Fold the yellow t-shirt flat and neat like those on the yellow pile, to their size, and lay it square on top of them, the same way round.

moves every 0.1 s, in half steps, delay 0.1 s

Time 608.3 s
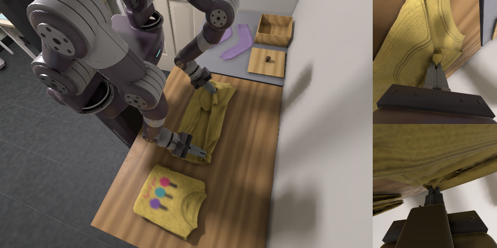C561 R505677306582553480535480592004e467579315 L521680390562574476578441520004e520580389

hold
hold
R496500495498498501514e506504493 L501496502500500500514
R492500493497498499532e508504485 L499494503498500501528
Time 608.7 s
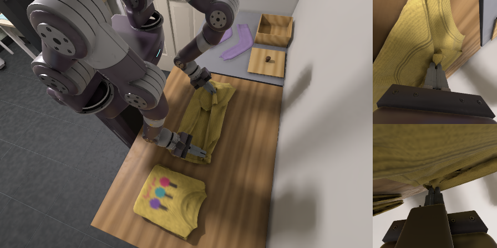C561 R505677306582553480535481592004e467579315 L520680390563574476578441520004e520580389

R491498491e505504482 L495492503
R488498493500500500519e503502483 L491488504500500500511
R482496495e502500486 L483486506
R478494500e502498490 L477488508
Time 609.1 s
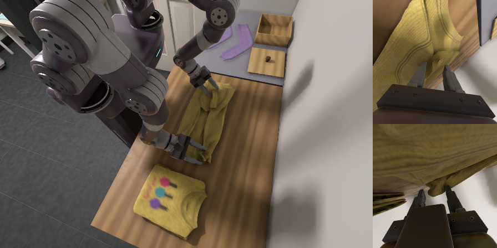C561 R503677304583553480534481592052e468579312 L519678390562574475578441520043e521579390

R478488504503502505500 L476488509503500505500
R477484507504502514500 L477488508505500511500
R477480508507504519500 L476486509509502514500
R479478508510504522500 L476486509509504514500
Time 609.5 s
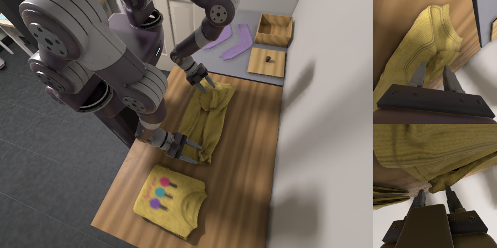C561 R498674305579559480536482591052e469576311 L515676392558578477581445518043e520577389

R485478505513506523500 L485490505505502511500
R490480502514508520500
R496488502509506514500
hold
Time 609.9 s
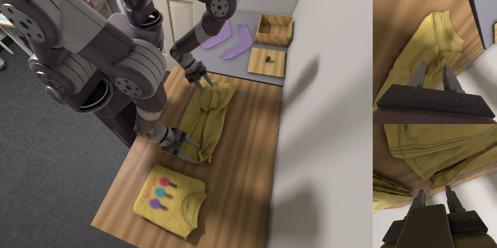C561 R495670306568571483543480588052e470563311 L512674393553582479585449515043e520572389

R498498501
hold
R500498500501500502497 L498498501500500500497
R504496503503502507500 L504496498502502504500
R507494506509504514495 L509490496504502509500
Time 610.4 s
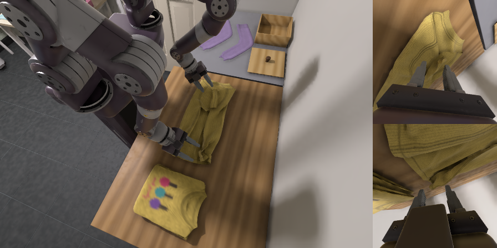C561 R495670306566573483544480587048e471561312 L512674393553582479585450515043e520572389

R510494506511504519500 L515486495508502512500
R514492507512506521495 L515484495510504515500
R515492508514508524500 L519484493509504518500
R516494510515510526494 L521486492509504518489
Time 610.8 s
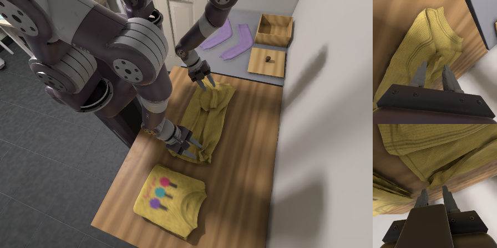C561 R498669307556582486550480584038e473554313 L515672392545587482589456511040e521562389

R516496510514510529500 L523488492509502520500
R516498510514512529493 L524492491510502522495
R518500509514514529500 L527496492510502522500
R519502511514514529494 L527498492510500522495
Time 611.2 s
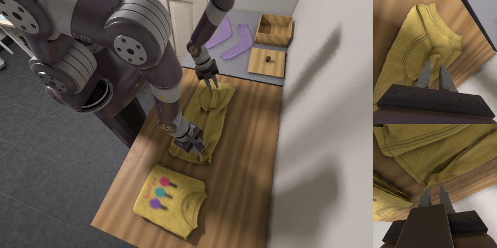C561 R502669309535593492561484577025e477545316 L521670390530595488595471506024e521547390

R517502512512516530500 L527498492508500523500
R516500510509518529495e541496503 L527498492508500523495e498486505
R513500509508514521500 L520498495508500516500
R508502507505508515500 L513498494505500511500
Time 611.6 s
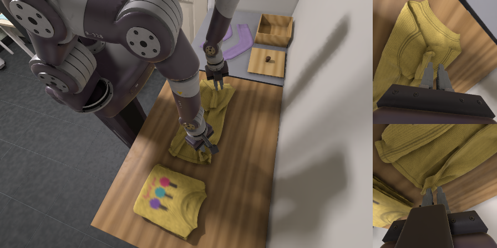C561 R505669311516599496572491569014e482544316 L527670388516599494599485505014e521543391

R509500505503508512500 L509500496504500509500
R508498503502508510500 L510500498504500509500
R506502508503508512495 L510500498504500509496
R504504509502510514500 L513500494502500510500
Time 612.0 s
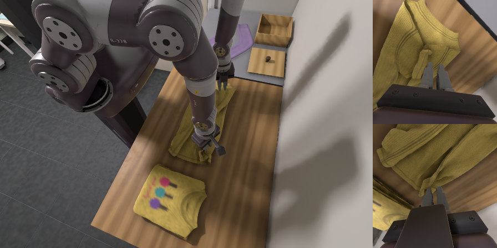C561 R508669312506600499577496564014e489544316 L530671387508600497600492504014e521543390

R505504506502512514500 L514500493503500512500
R509504505502512514500 L516502497506500513500
R510504506502512514500 L516502497505500511500
R504504505502508513500 L512500497503500507500
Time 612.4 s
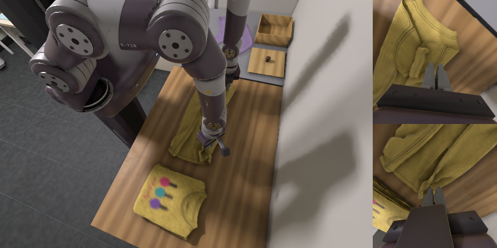C561 R509671314495600501582504557009e492547317 L533671386499600501600501504010e522544390

R501500502500504504503 L504498498502500504503
R498498501500500500503 L498498501500500500503
R498498501500500500496 L496498500500500500497
R497498499500500500500
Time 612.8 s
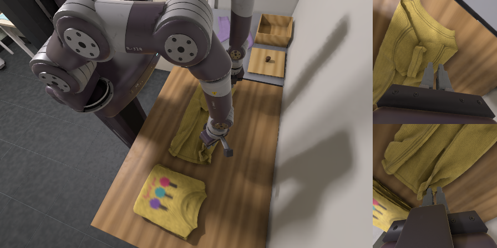C561 R510671314490599502584508554012e493549317 L535671386496600502600504504013e522545390

hold
hold
hold
R498508501 L496510500499502498500
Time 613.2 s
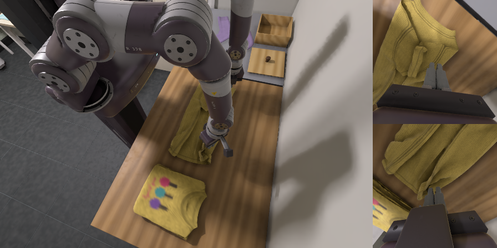C561 R510671314490599502584508554007e493549317 L535671386495600502600505504006e522545390

R499520503500502500500 L493522499499506498500
R499528503500504500500 L492530497500508500500
R499530503500504500500 L491534495500510500500
R499532503499504498500 L488536494498510501500
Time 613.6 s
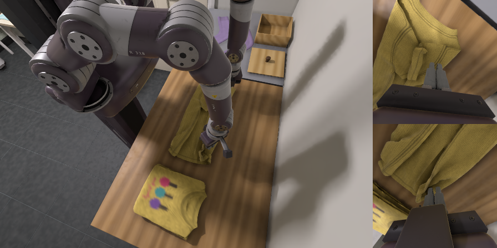C561 R510676314489599502585508552007e495554317 L534677385496600502600504500006e523551388

R497532504499504498500 L489536496498510501500
R499528503 L490532498500510500500
R498522501500502500500 L492526497499508498500
R498512501 L495514498
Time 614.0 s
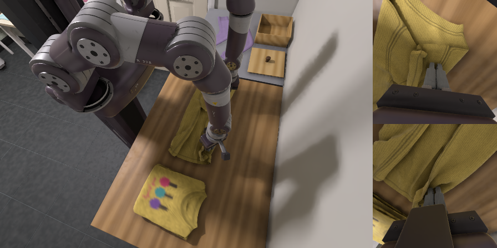C561 R511682315490599502586508551007e495559317 L532684385495600502600505493006e524556387

hold
hold
hold
hold
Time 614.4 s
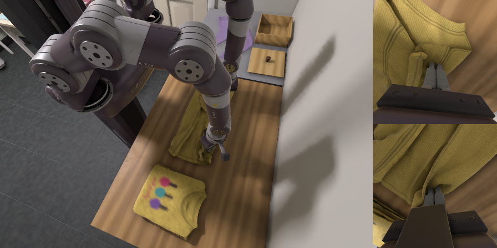C561 R511684315490599502586508550007e496560317 L531686384496600502600504492006e524558387

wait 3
R498500501501502502500 L497500499501502502500
L497500499502502504500
hold
R499500498 L498500501
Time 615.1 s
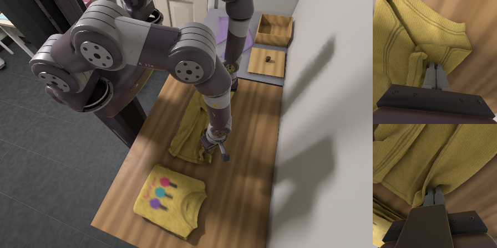C561 R511684315489599502586509549007e496561317 L531686384494600502599506491006e524558387

hold
R497500499500500500509 L496500502500500500510
R493500499 L494500501
R489498496500500500518 L489500501500500500516
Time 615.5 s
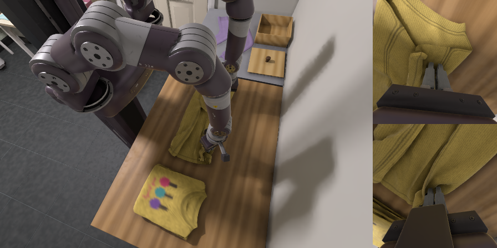C561 R510684315489599502586509549016e496561317 L531686385494600502599506491016e524558387

R488498494 L487500502
R488498494499500498510 L487500502500500500510
R487498495 L486500502
R487500495500500500510 L486500502500500500510
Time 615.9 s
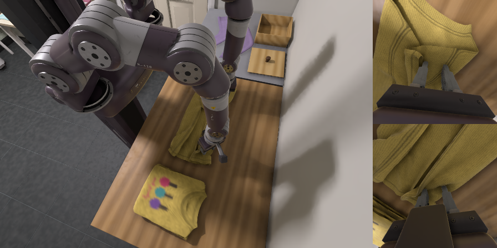C561 R508684314489599502587508549036e495560316 L529685384494600502599506491035e524558386

R489500496 L486500502
R489498496499500498509 L486500502500500500510
R488498494 L486500502
R488500494499500498510 L486500502501500502509
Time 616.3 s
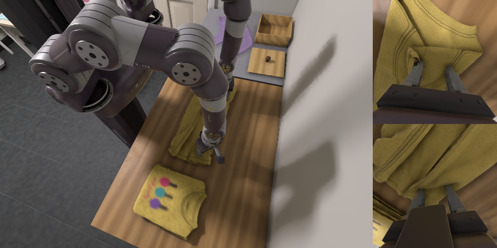C561 R506684313490599502587508549055e495560315 L526685385495600502599505491055e524558386

R488500494 L486500502
R488500494500500500510 L486500502500500500510
R488500494 L486500502
R488500494500500500510 L487500502501500502510
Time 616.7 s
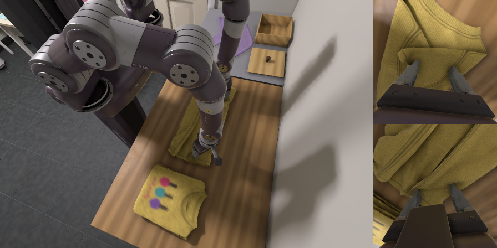C561 R504684311491600502587507549075e494559314 L524685385495600502599505491074e523557385

R487500495499500498500 L486500502
R487500495499500498509 L486500502500500500510
R488500494 L486500502
R489500496 L487500502
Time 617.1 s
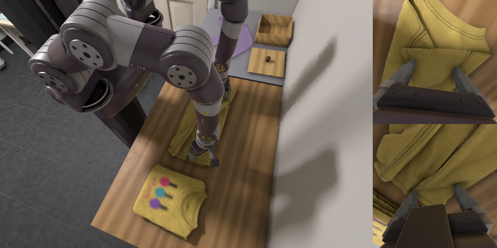C561 R502684310492600502587506550094e493559312 L521685385495600502599505490094e522557384

R492500497 L492500502
hold
hold
R498498501500502500497 L496498502501500502496
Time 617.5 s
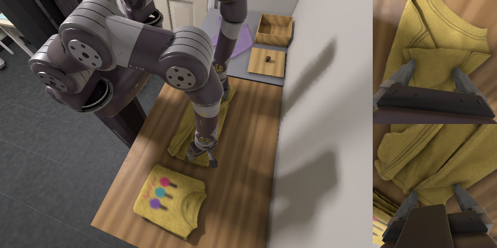C561 R501684309492600502587506550094e493559312 L521685385495600502599505491094e522557384

R498486501498506496500 L498484501499504498500
R500474500497512495497 L500466500496506495494
R500464500497518493500 L500458500496508495500
R500460500496520491495 L498458501497510495494
